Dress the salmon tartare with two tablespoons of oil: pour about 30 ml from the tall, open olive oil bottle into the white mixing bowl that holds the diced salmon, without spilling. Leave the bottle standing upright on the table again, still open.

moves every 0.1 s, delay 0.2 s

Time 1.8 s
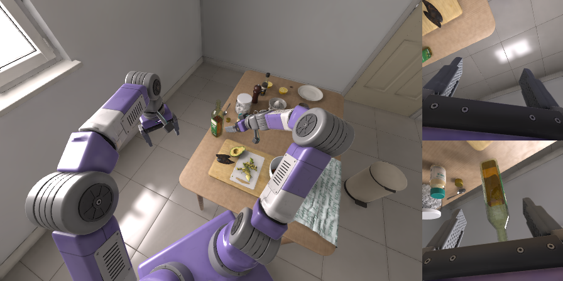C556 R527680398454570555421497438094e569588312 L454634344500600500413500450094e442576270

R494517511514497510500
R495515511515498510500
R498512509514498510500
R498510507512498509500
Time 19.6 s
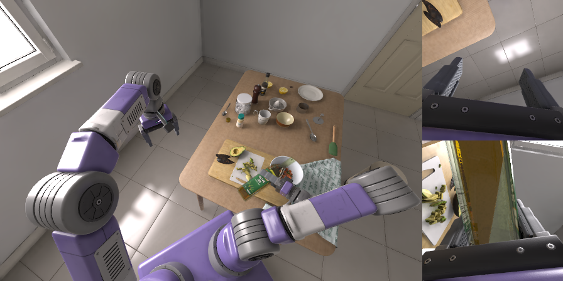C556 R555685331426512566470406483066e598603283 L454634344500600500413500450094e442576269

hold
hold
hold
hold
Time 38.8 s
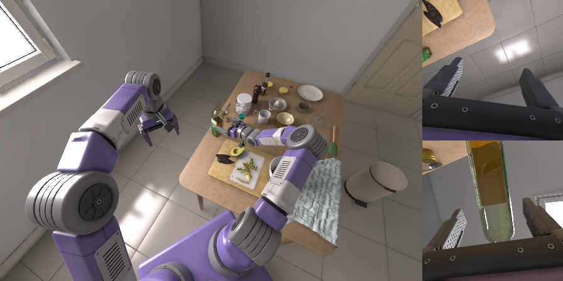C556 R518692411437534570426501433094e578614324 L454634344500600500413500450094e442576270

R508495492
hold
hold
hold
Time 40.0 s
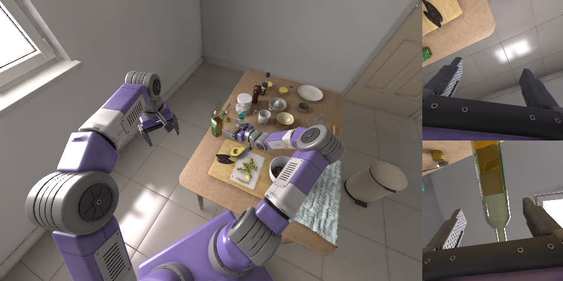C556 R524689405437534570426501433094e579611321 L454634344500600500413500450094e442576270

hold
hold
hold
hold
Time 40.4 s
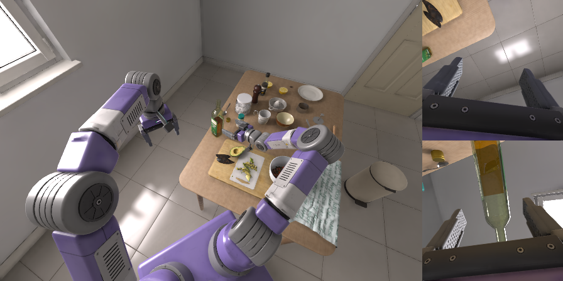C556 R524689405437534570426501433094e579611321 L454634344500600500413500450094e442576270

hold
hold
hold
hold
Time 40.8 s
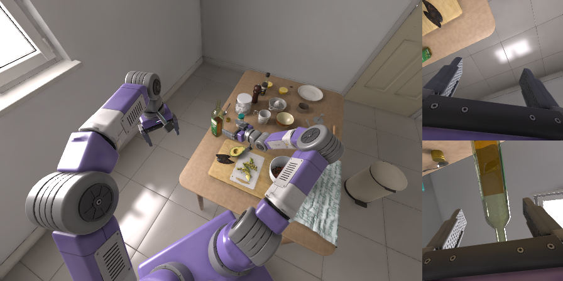C556 R524689405437534570426501433094e579611321 L454634344500600500413500450094e442576270

done
